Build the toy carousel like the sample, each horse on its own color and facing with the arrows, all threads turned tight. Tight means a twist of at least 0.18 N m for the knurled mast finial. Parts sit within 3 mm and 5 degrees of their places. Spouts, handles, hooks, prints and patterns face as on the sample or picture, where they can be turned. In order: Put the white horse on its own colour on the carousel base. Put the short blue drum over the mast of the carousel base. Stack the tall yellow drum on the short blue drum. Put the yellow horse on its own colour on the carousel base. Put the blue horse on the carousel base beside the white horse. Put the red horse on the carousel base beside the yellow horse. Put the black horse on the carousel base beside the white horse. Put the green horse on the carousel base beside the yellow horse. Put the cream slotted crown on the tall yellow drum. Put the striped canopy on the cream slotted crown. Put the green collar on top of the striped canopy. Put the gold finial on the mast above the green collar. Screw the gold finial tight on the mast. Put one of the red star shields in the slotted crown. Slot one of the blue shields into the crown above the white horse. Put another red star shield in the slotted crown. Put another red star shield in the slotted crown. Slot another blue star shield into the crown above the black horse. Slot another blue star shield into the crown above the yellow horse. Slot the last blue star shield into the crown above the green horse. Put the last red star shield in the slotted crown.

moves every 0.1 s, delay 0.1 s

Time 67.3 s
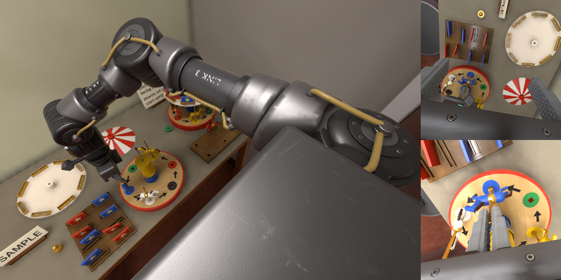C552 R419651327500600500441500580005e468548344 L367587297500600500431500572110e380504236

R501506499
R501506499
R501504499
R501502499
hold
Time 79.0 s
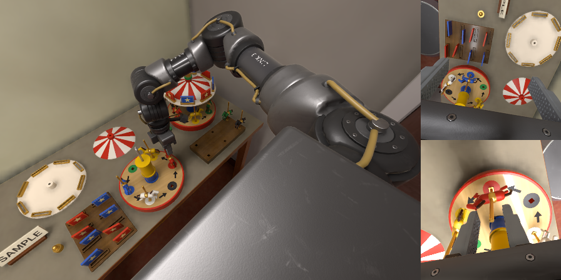C552 R458650357500600500560500420032e510554374 L367587297500600500431500572110e380504236

R537476525500485500500e541477512
R551488535500473500500
R560497541500463500500
R562501542500457500500
R561502541500455500500
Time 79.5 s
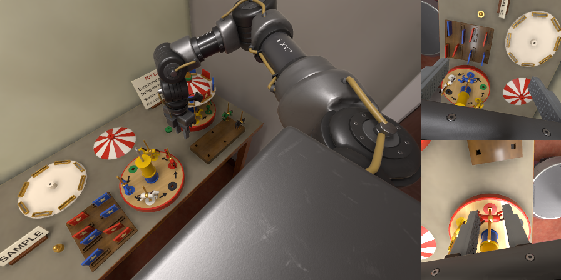C552 R476641370500600500582500443032e530546379 L367588297500600500431500572110e380504237

R560502541500454499500
R559502541501454499500e553495496
R559502541501454500500e549495493
R560503541500453500500e546498492
R560502541500454500500e543505490
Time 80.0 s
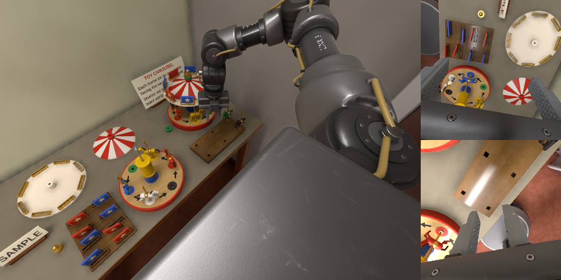C552 R505641390500600500599500515032e558543379 L367587297500600500431500572110e380504236

R560505541501459500500
R558510539501466500500
R544518531501478500500e516513495
R529529520500489499500e503517499 Le498498501
R513530509500496499500
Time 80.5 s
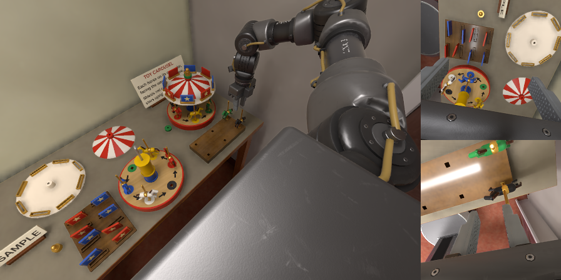C552 R532644409499600500572501569032e574546374 L367585297500600500431500572110e380503236

R504524503
R499515500
R499509499501500500500
R500504500
hold
